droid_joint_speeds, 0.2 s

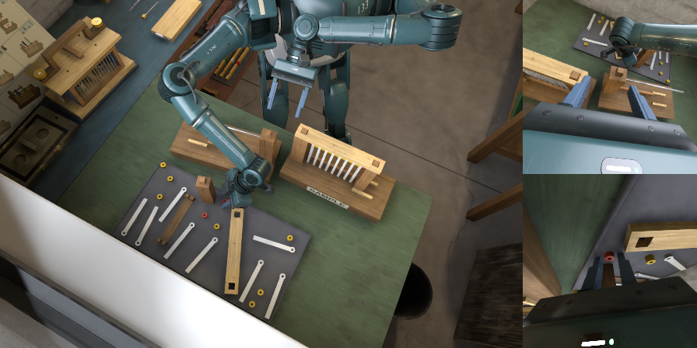R joints 100 53 -123 95 -108 85 -43, 471 -412 875, 0 -49 -87, 100 -2 1, 28. L joints 118 -11 -89 109 -115 78 -82, 327 -202 1101, 63 -40 -66, -52 -86 2, 68. Torso joints 382. Base. Camera 825 -390 1907, -37 10 -92, 22 98 1

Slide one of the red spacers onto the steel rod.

[0.00, 0.00, -0.01, 0.01, -0.02, -0.01, -0.02, 1.00, 0.00, 0.00, 0.00, 0.00, 0.00, 0.00, 0.00, 0.39, 0.000, 0.000, 0.000, 0.00]
